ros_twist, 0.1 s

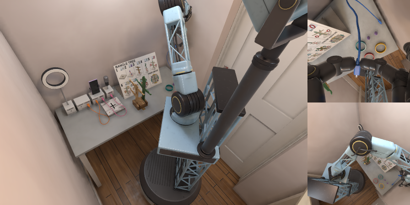R 162 -710 1171, 7 8 -99, -99 -12 -8, 6, tips 0 -17 157, 30 95 176, 0 12 160, -30 98 175. Camera 182 620 1902, 6 -66 -74, -98 -16 7

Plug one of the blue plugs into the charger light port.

twist: {linear: {x: -0.048, y: 0.036, z: 0.206}, angular: {x: 0.00, y: 0.00, z: -0.30}}
gripper: {position: 0.000}
thumb: {thumb_x: 0.000, thumb_y: 0.000, thumb_z: 0.000}
index: {index_x: 0.000, index_y: 0.000, index_z: 0.000}
middle: {middle_x: 0.000, middle_y: 0.000, middle_z: 0.000}
ring: {ring_x: 0.000, ring_y: 0.000, ring_z: 0.000}
